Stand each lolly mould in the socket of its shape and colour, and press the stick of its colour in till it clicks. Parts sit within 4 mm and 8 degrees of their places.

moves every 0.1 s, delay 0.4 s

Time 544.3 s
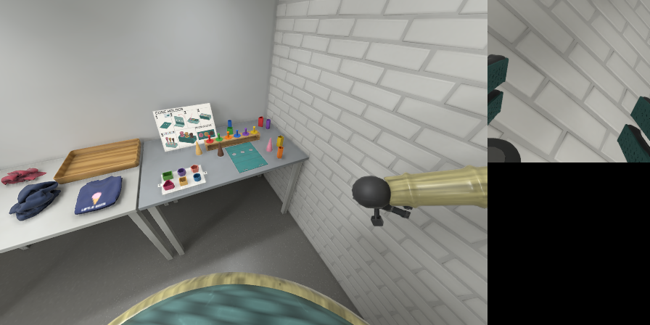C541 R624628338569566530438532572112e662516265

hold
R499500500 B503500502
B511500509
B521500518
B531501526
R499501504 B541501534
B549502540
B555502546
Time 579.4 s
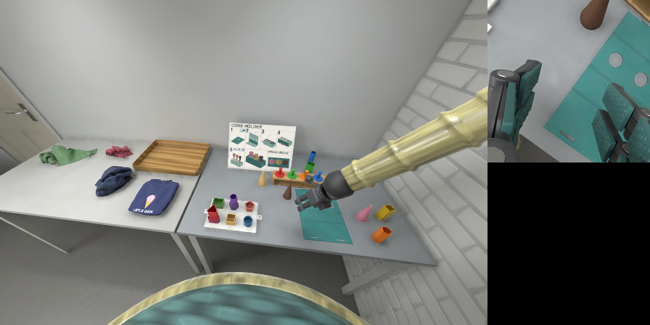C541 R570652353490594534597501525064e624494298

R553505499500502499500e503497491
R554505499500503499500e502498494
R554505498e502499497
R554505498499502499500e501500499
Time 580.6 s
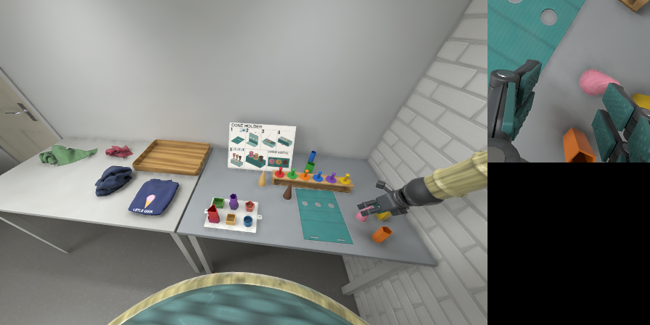C541 R641659351493594533599501517064e633493287

R536503499
R524502499500501499500e506508501
R512500499e505504498
hold
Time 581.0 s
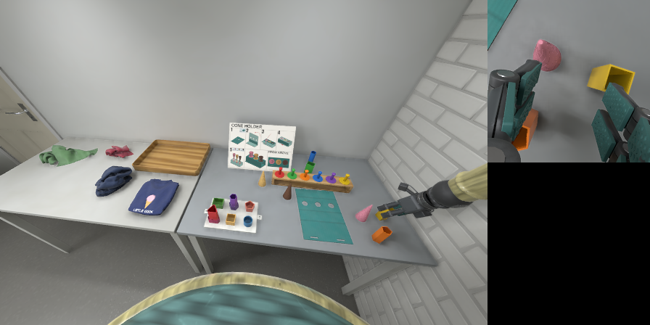C541 R664662350494594532599501514064e635498290

hold
hold
R499500500
hold
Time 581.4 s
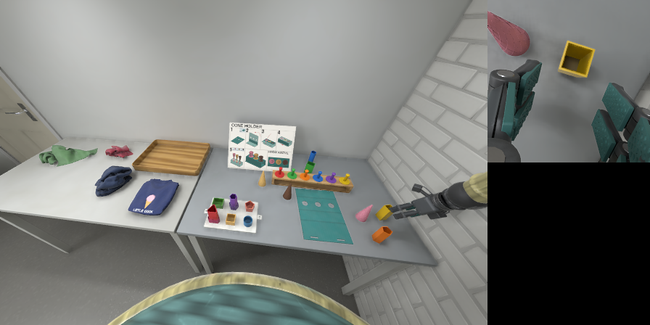C541 R676663350495595532599500513064e638502291

hold
R498499500
hold
hold
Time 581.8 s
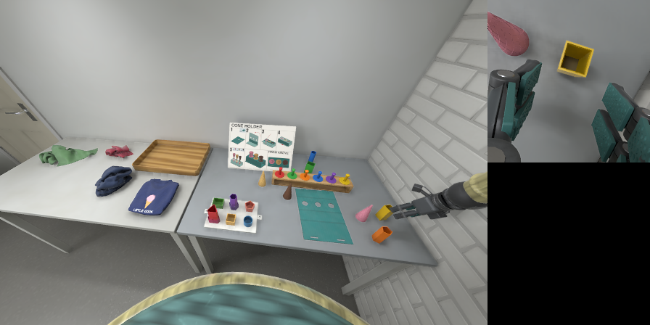C541 R676663350496595532599500513064e638502291

hold
R498507507
R497515516
R498523523
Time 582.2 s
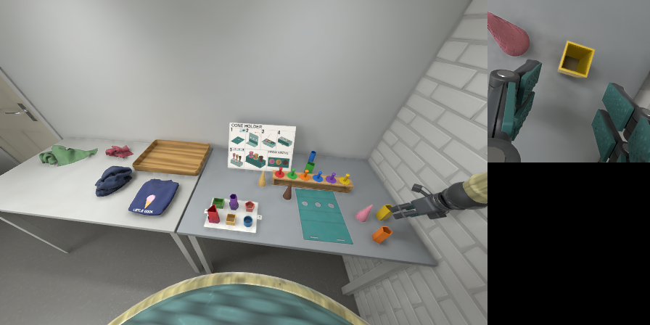C541 R676663350496595532599500513064e638502291

R498526524
R498523517
R498516509e509516504
R498507503
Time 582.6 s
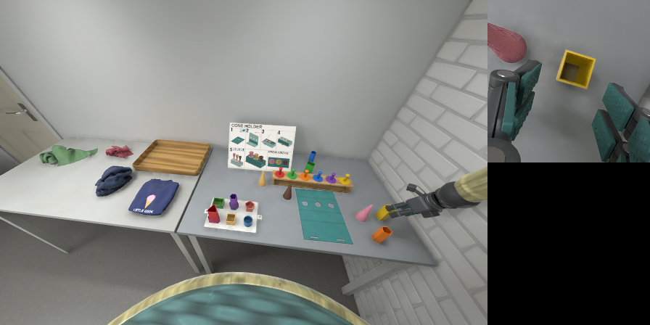C541 R675666353496595532599500513064e638505295

hold
R499499501
R499499501500500500465
hold
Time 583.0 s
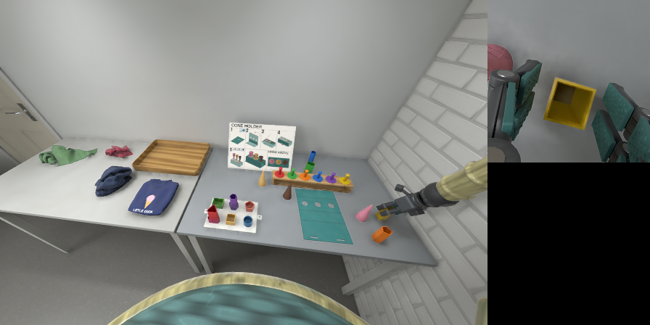C541 R674677361496595532599500513064e640514301

hold
hold
R499500500500500500492
hold
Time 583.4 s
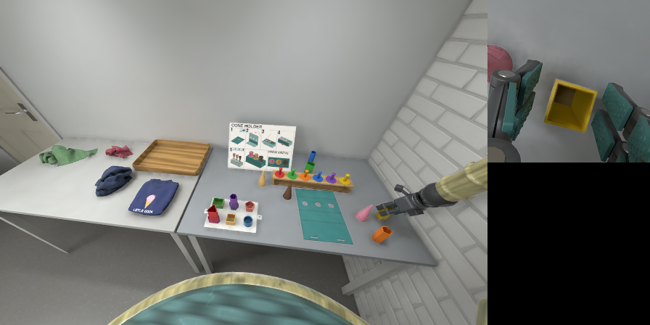C541 R674677361496595532599500513063e641515301

R499498500
R499490500
R499479500
R497464499500501500500
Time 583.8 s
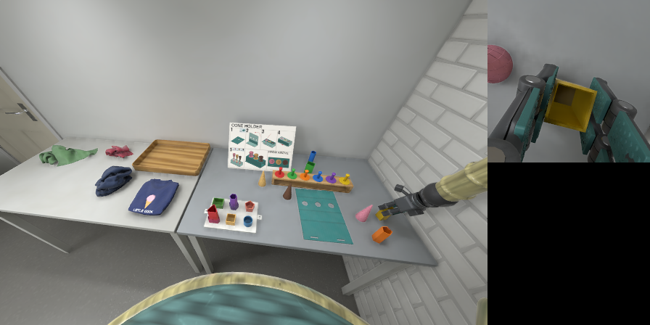C541 R674677361496595532599500513033e640515301

R494454499e472466497
R487450500500501500500e467462495
R478452499500501500500e463462496
R468459499499502500500e462464495
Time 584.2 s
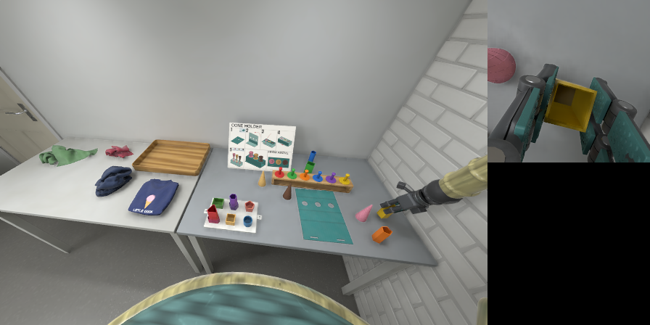C541 R674671361495594532599500513033e638511301

R459468499499502500500e464469495
R453480498500502500500
R449489498
R447497499500501500500e481486496
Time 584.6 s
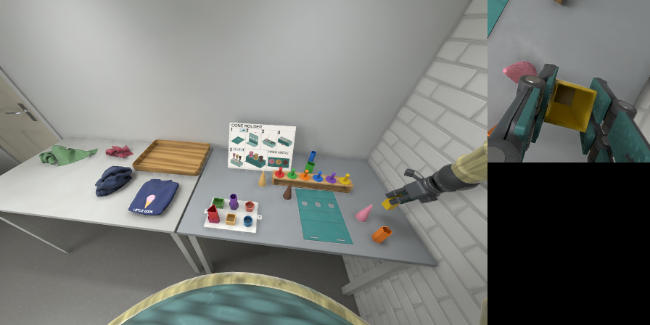C541 R667650361496594533599500511033e625495298

R447502499500502500500e487490496
R446505498500502501500e493493496
R446505498500502501500e497495496
R447505498500502501500e500497497
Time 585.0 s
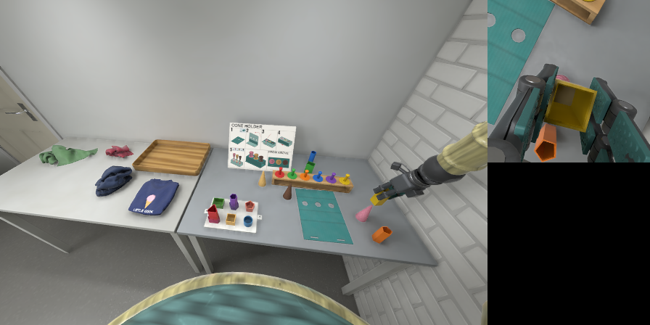C541 R647642360498594533600499508033e611484296

R447506498500502501500e503500497
R447506498e506503498
R447505498500502500500e507505501
R447505498500502500500
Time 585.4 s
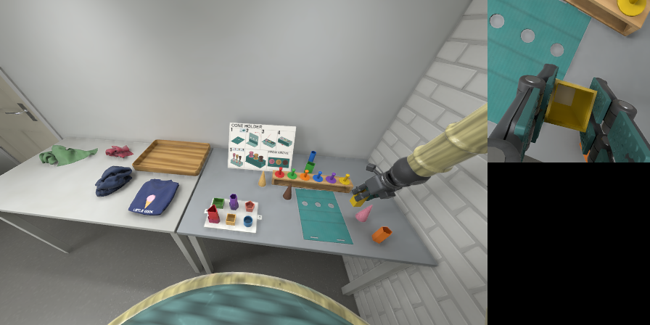C541 R623644359499594533600499504033e607480294

R447505498500502501500
R447506499500502501500e507512510
R447505498500502501500e500512516
R446505498500502501500e495512520
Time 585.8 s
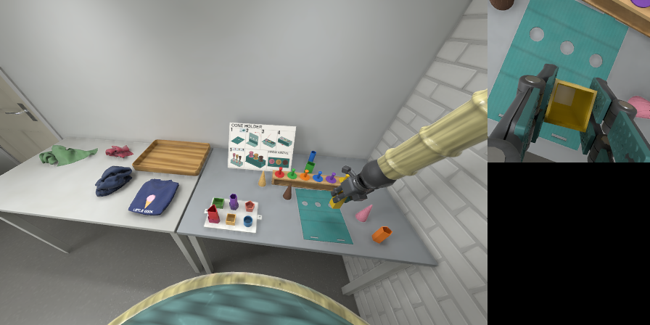C541 R600647359500594533600499501033e609481294

R446505499e491512522
R447506499500502501500e485512524
R447506498500502501500e480512526
R447505498500502501500e475511526
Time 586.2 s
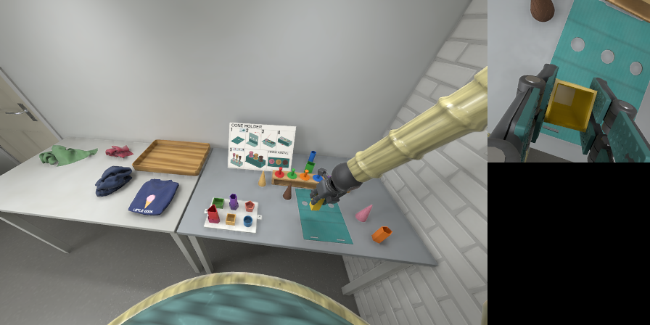C541 R577649358501595532600499498033e610485299

R446505498501502500500e471510526
R447506498500502500500e466510526
R447506498500502501500e463509524
R447505498
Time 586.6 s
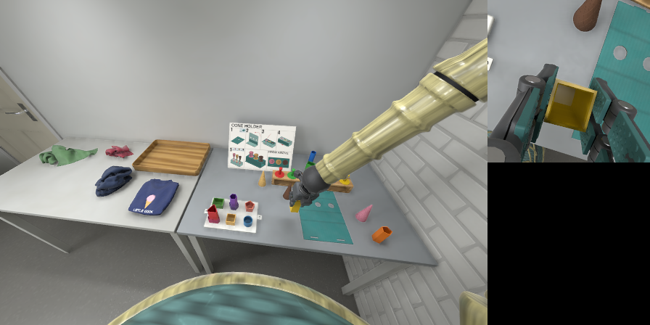C541 R557652357502595532600500495033e603490309

R446505498500501501500
R447505498500502501500
R447506498
R447506499500501500500
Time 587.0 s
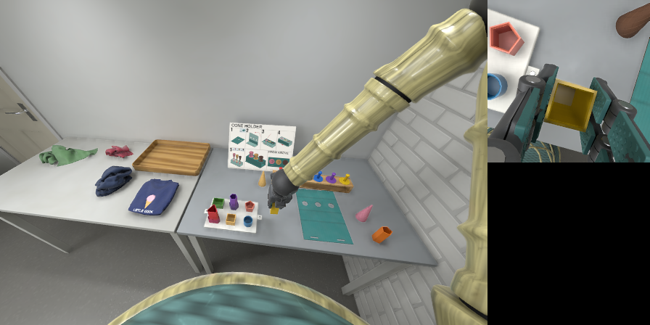C541 R531654356503595532600499491033e587494321

R448507498500501500500
R450508498
R454509499500501501500
R467511499
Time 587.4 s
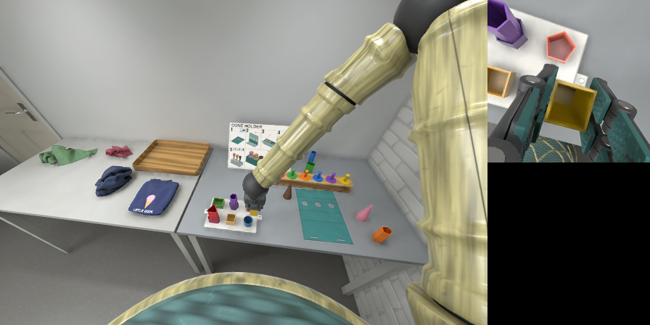C541 R511656355504595532599500489033e569498329

R480510499
R491506499
R497502499
hold
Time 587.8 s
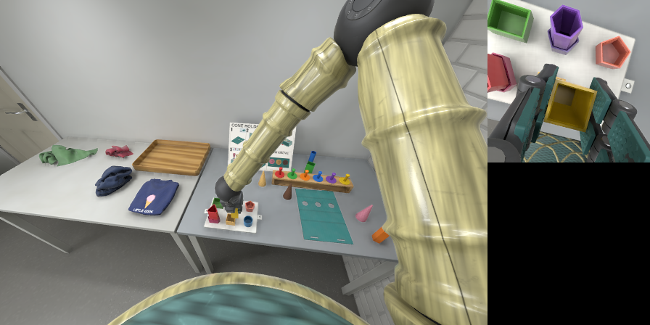C541 R487661354505595532599499487033e550503334

hold
R500505500
R500511500501500501500
R500517501
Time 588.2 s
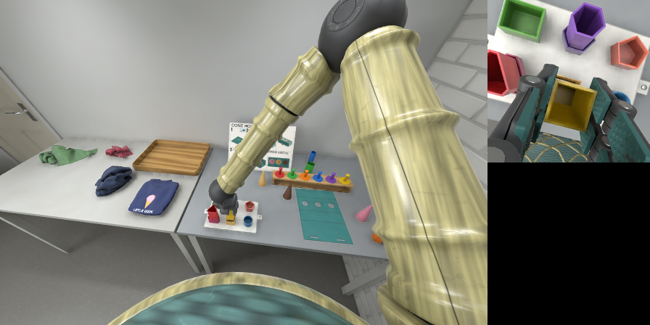C541 R483663354504595532599500487033e545506336

R500521501
R500519500
R500514500
R500507499
hold
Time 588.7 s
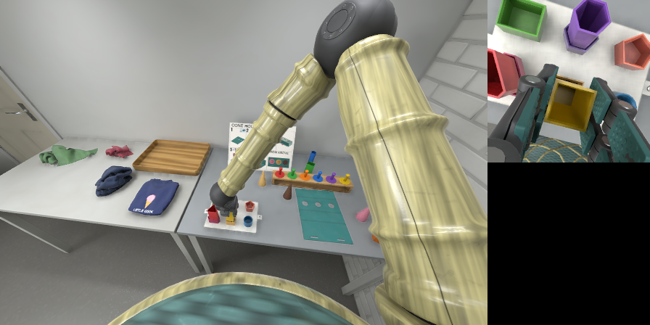C541 R483667354504594533599501487033e544510338

hold
hold
R500501500
R500501500500500500519
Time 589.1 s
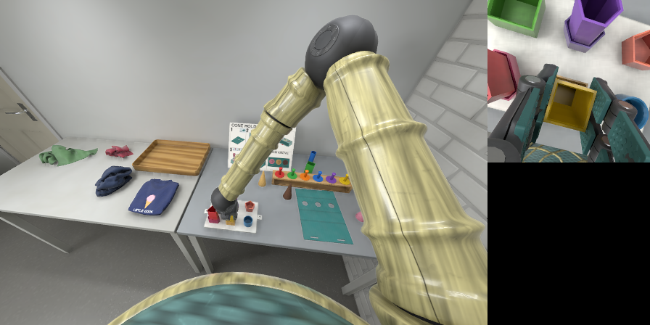C541 R483673354503594533599501487033e542515341

hold
hold
hold
R500497500
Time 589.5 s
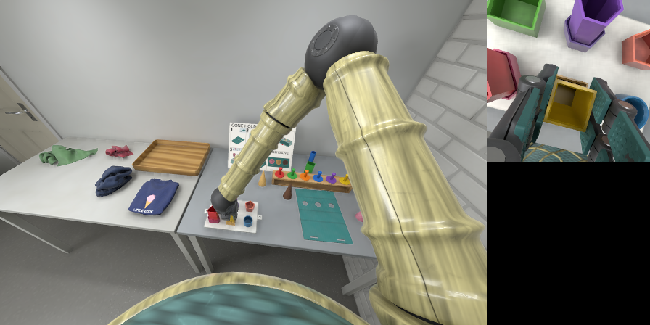C541 R483673354503594533599501487033e542515341

R501489500
R502479499500500500516
R508467499
R517460499
